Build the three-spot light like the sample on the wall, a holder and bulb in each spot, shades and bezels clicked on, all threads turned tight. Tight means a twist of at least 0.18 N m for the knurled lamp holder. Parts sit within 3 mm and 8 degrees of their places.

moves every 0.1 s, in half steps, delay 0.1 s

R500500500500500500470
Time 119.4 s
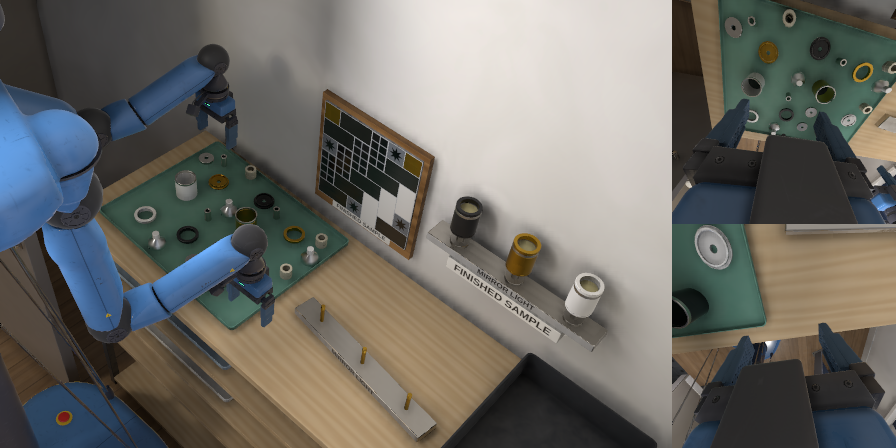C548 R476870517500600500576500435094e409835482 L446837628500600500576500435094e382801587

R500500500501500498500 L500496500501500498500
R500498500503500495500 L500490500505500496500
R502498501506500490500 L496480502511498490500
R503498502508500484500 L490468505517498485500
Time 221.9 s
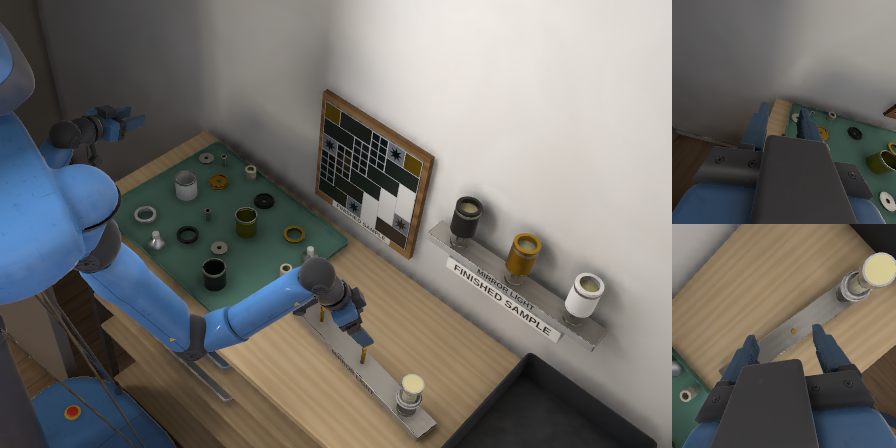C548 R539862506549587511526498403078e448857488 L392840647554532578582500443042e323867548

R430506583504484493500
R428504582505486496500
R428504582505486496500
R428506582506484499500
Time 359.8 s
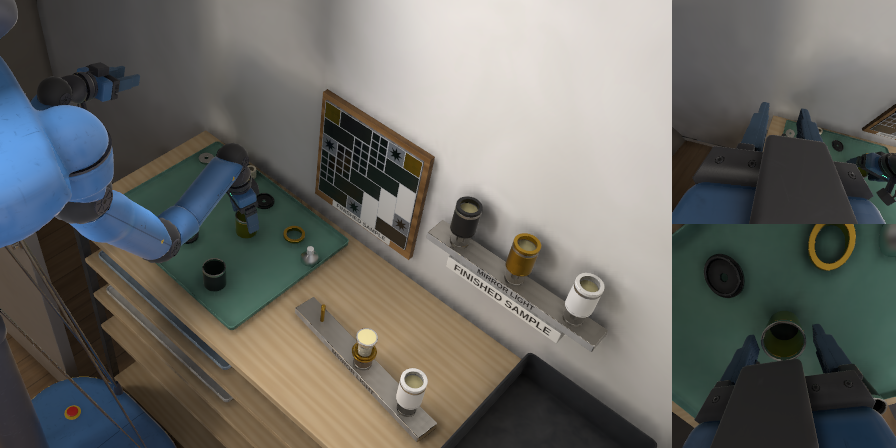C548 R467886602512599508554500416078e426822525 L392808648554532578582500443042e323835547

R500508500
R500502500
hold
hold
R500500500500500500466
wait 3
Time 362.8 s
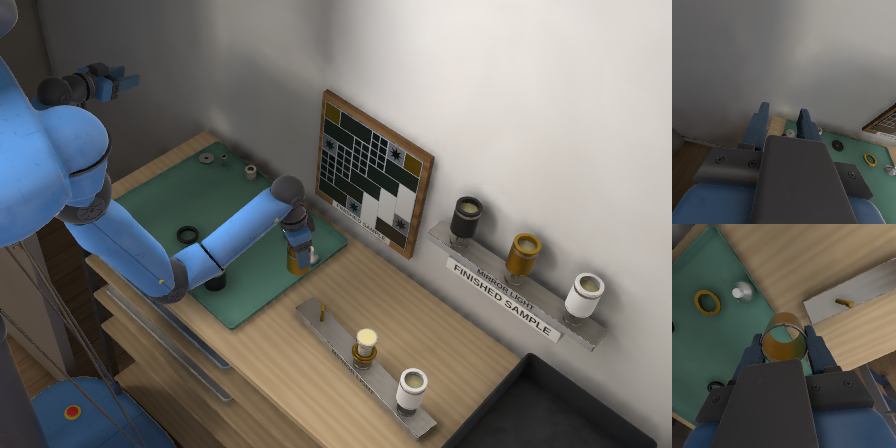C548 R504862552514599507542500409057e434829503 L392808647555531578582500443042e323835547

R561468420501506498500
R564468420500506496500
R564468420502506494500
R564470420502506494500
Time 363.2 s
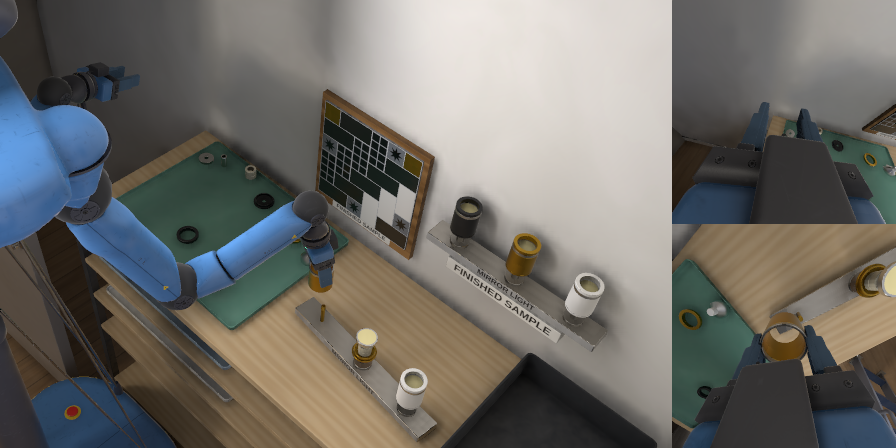C548 R518856534516599507538501407057e440827499 L391808648555531578582500443042e323835547

R562468421500506493500
R561470420499506494500
R559468419498506499500
R558470421498506503500
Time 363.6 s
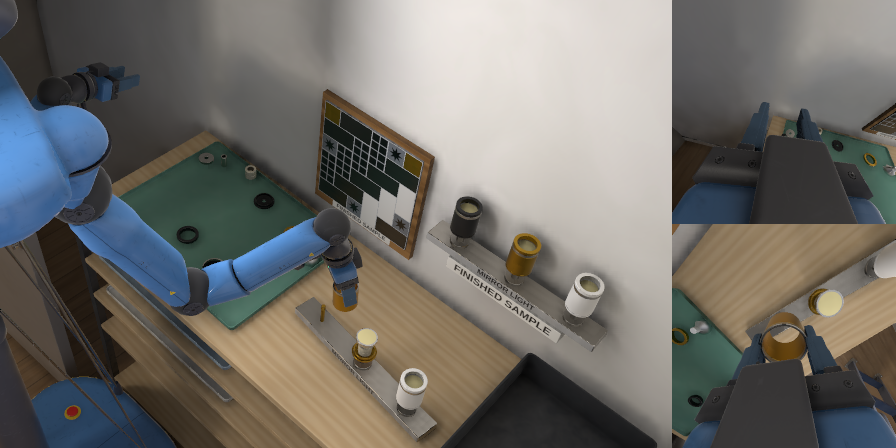C548 R531849516520598507534500406057e448825494 L391808647555531578582500443042e323835547

R553478429498506506500
R543488440497504508500
R528500461
R512508481499502502500
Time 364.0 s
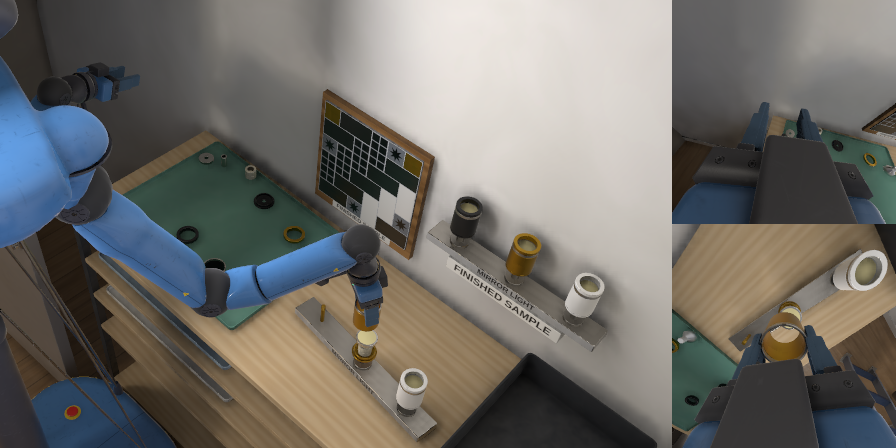C548 R542845501515599505530500405057e459819489 L392808647555531578582500443042e323835547

R504508493
hold
hold
hold
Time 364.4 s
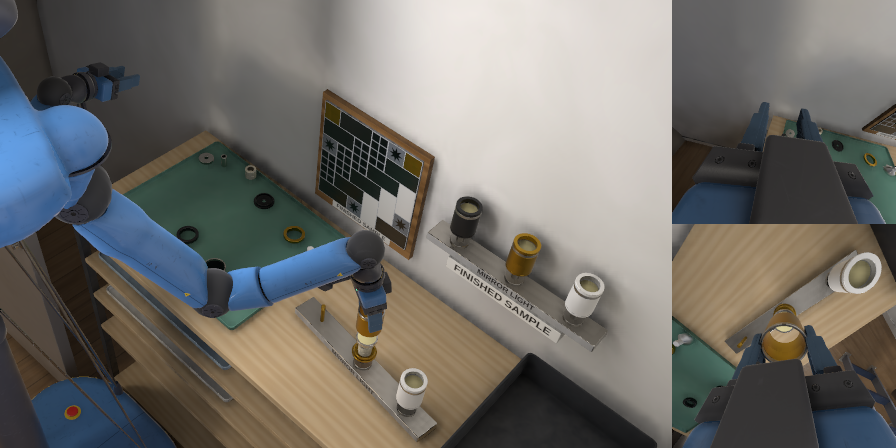C548 R543847500515599505530500404057e460818488 L391808648554532578582500443042e323835547

R499506502
R499516502
R499528502
R499534502
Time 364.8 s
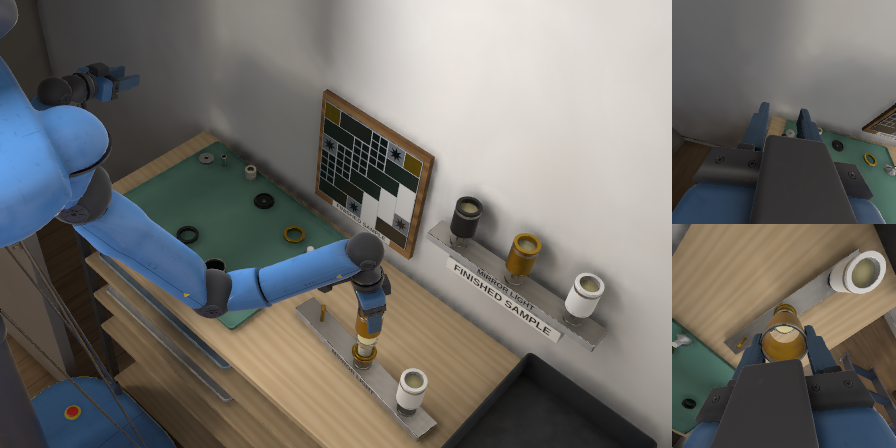C548 R543849500514599505530500404057e460818488 L392808647554531578582500443042e323835547

R499528502
R500520500
R498516499
R498514499
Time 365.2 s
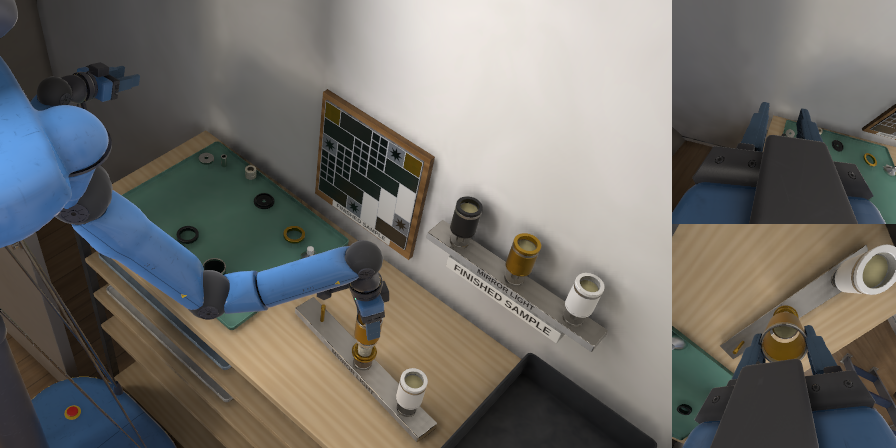C548 R543855500515599505530500404057e458820488 L392808647554532578582500443042e323835547

R500514500
R500512500
R500506500
hold
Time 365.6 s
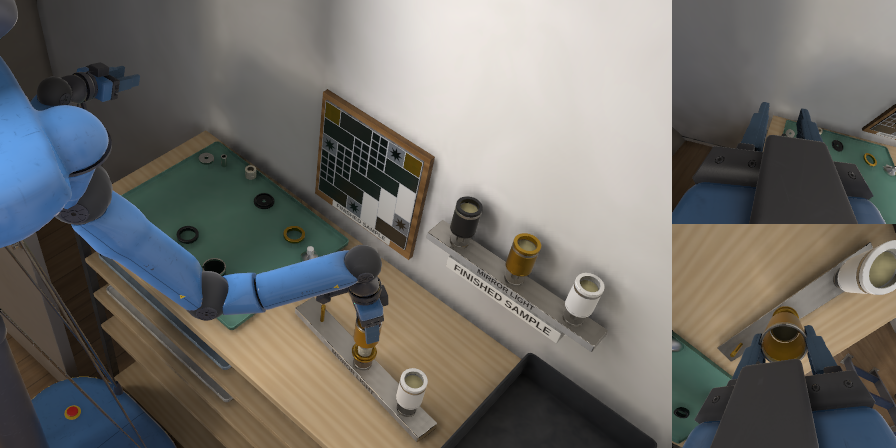C548 R543858500515599505530500404057e457820488 L392808647554531578582500443042e323835547

hold
R500506500
R500518500
R500530500
R501536498
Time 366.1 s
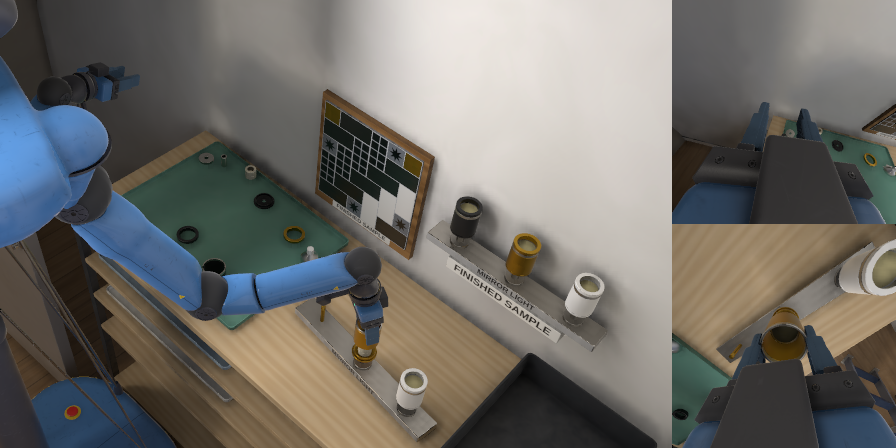C548 R543860500515599505530500404057e457820488 L391808647554531578582500443042e323835547

R499532497
R498522499
R500516500
R500514500
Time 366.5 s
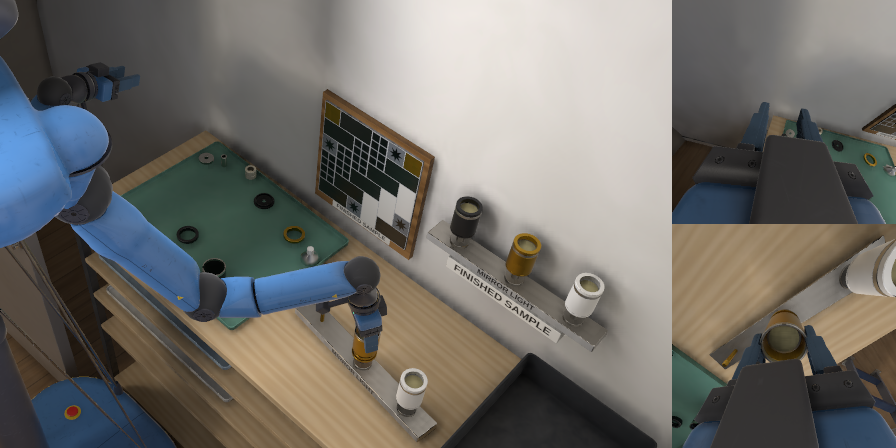C548 R543867500515599505530500404057e456821488 L392808647554532578582500443042e323835547

R500512500
R500510500
R498506499
hold
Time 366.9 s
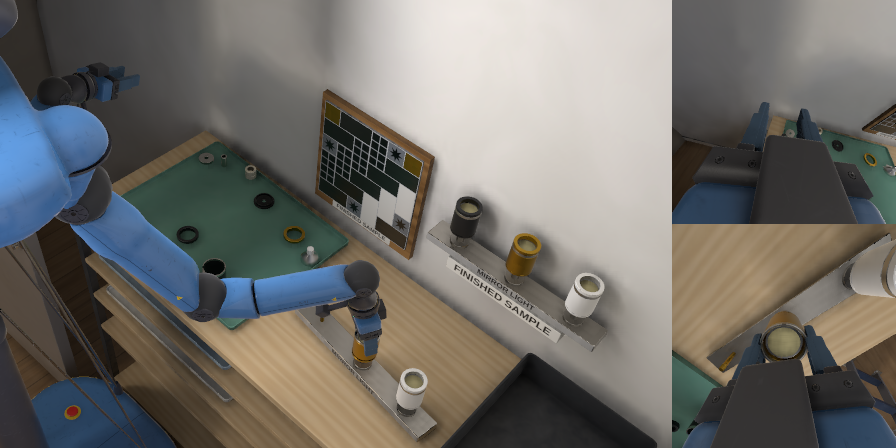C548 R543870500515599505530500404057e456821488 L392808647554532578582500443042e323835547

hold
hold
R499510502
R499520502
R500528500
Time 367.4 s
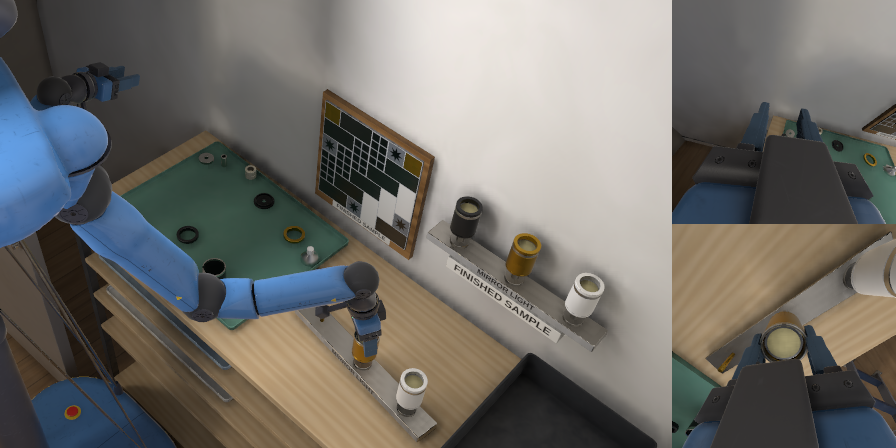C548 R543871500515599505530500404057e455821488 L391808647555531578582500443042e323835547

R500538500
hold
R500538500500500504500
hold
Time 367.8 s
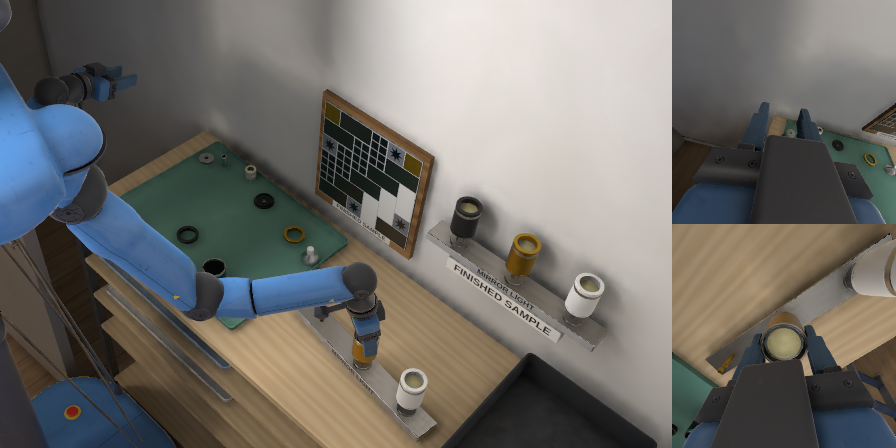C548 R543871500516599505530500404057e456821488 L390808647555531578582500443042e322835547

hold
R498526499
R498516499
R498506499
R497498501
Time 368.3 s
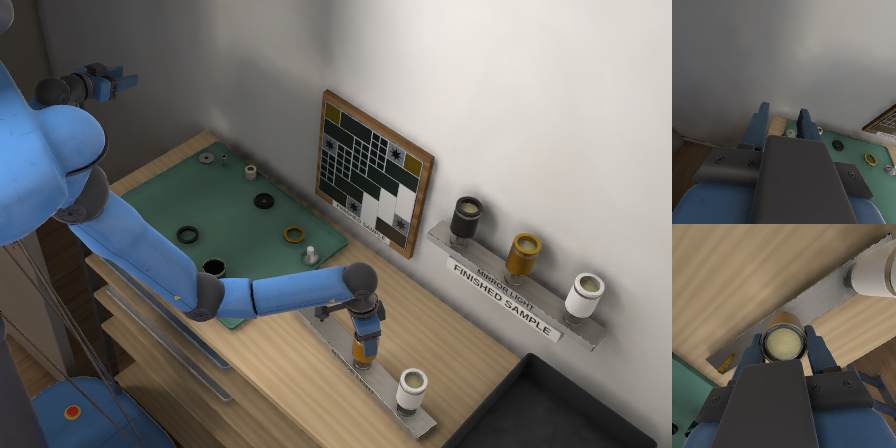C548 R543871500516599505530500404057e455821488 L391808647555531578582500443042e322835547

R497496501
hold
hold
R500498500499500502515
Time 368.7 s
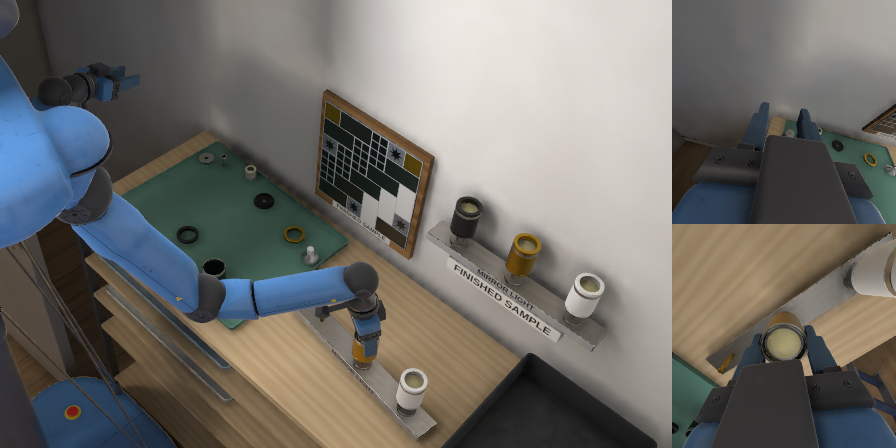C548 R543871500515599505529500404057e455822488 L392808647554531578582500443042e323835548

hold
R498500499
hold
hold
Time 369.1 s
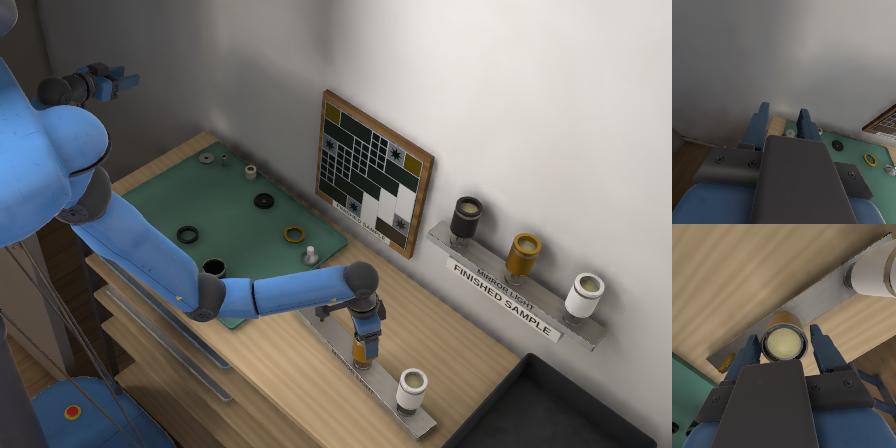C548 R543871500515599504530500404072e455821488 L391808647554531578582500443042e323835547

R500500500
hold
hold
R500488500
R500472500
